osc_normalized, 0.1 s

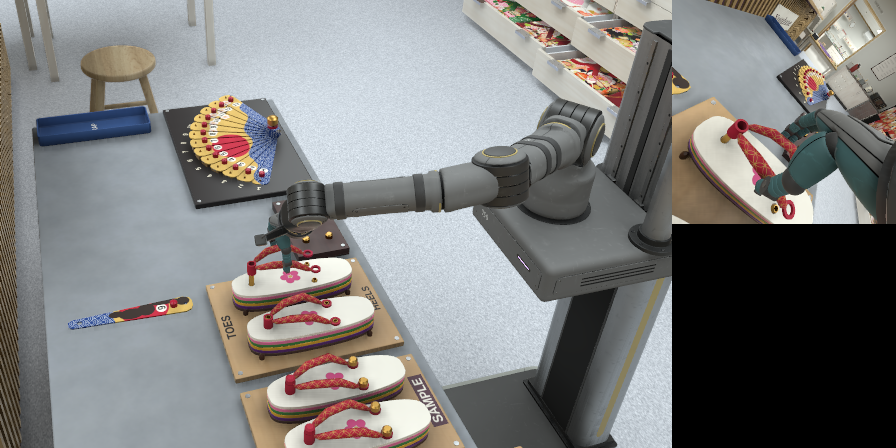R 601 -27 98, -1 -2 -100, 3 -100 2, 60, tips 13 3 104, 17 74 105, 4 76 105. Base. Camera 884 1031 984, -28 -75 -60, -95 31 5

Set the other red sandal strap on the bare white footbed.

[0.001, 0.000, -0.021, 0.000, 0.000, 0.000, -0.11, 0.000, 0.000, 0.000, 0.000, 0.000, 0.000, 0.000, 0.000, 0.000, 0.000, 0.000, 0.000]
